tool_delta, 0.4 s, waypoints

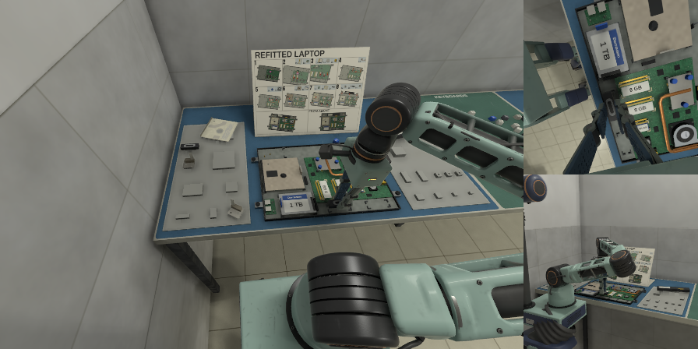R 214 492 300, 0 100 -1, -9 1 100, 18. Base. Head -6 52. Camera 1399, 0 79 62, 100 0 0

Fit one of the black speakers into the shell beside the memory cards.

R492501516499499501492 B500500500 E502498
